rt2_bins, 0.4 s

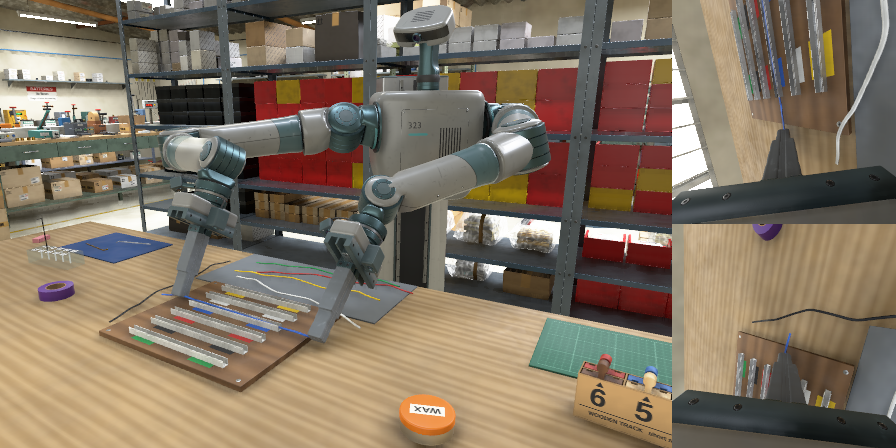R 546 -607 27, 40 -30 -87, -68 53 -50, 0. L 729 -372 19, 60 -48 -64, -50 40 -77, 0. Camera 1369 -421 350, -96 11 -25, 12 99 -1

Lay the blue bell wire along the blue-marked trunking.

0 128 128 128 128 128 128 255 128 128 128 128 128 128 255
